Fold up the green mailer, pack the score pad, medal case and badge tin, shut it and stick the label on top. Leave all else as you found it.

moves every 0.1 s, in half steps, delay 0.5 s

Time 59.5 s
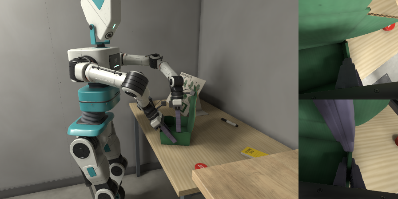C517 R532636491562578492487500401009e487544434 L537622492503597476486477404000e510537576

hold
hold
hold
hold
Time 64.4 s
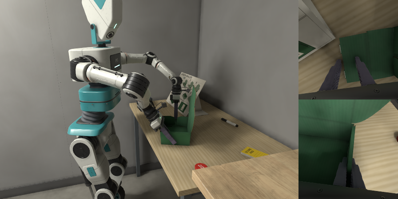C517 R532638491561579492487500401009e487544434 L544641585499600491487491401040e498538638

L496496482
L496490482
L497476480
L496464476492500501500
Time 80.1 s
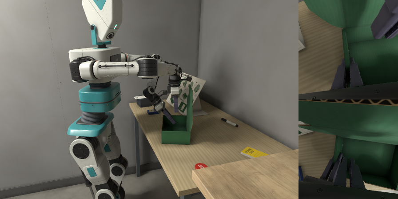C517 R537608534509598519492520402019e497531458 L538636553562578495492500400009e508541617

R439442419490464501500 L486502541501478502500
R439442419490464501500 L484502541501478502500
R440442417490464501500e442474441 L486502541501476502500
R440442417490464501500 L487502538501476502500
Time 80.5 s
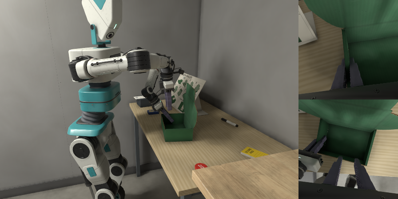C517 R522594514507599515519513403035e487520435 L535636562562578505509500400009e507542620

R441442419491464503500 L487502536501478502500
R441444419491464503500 L486502534500480500500
R441442419491462503500 L489502531500482500500
R438442417491462505500 L492502526501482502500
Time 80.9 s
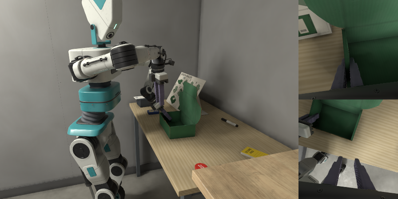C517 R509581496505599510544506410035e475515421 L531636571560579516526500403009e505544623

R437442420491466505500 L493502523501484502500
R442446427493472504500 L494502519501488502521
R462466456495482504500 L496502512498494501500
R486488484
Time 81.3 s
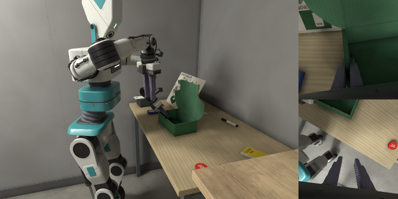C517 R496569478503600504566501425035e460513409 L529636579557578525540500408009e504545625

hold
L499494498
L494466496
L492436494
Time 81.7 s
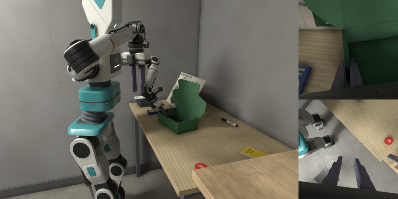C517 R484558464501600501580500440035e447515403 L527636583554579530548500412023e503546627

L489422493
L489420493501500502506
L491412497499498503500e496446514
L492404501494494506500e484438529
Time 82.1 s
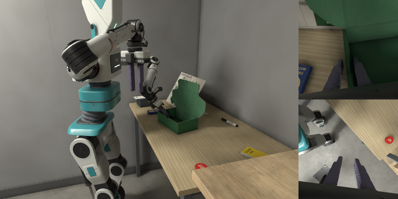C517 R484558464500600500580500441035e447514403 L527633582554579529548500412030e503544628

L485402505484488516500e466440549
Re496496499 L475406508476482523500e450446563
L465408508473478526500
L455410505474476528500
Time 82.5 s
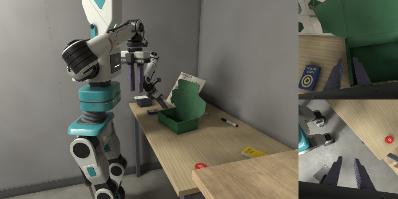C517 R484558464499600500580500441035e447514403 L524615581553580529548499413030e503534630

L449412506474476530500
L448412509478478529500
L448412513480478528500
L444414517484480527500
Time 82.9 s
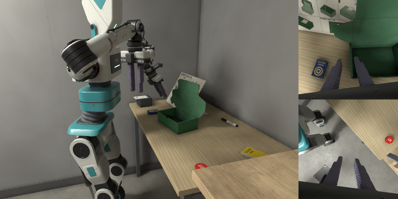C517 R484558464500600500580500441035e447514403 L519594582537590520559494420036e493522643

L446416520487482525500e463480523
L452422520488484521500e467480515
L470452512494490513500
hold
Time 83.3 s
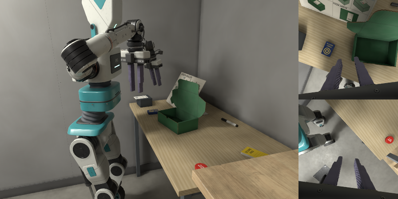C517 R484558464500600500580500441035e447514403 L509576584518598509571494430036e485518650

hold
hold
hold
hold
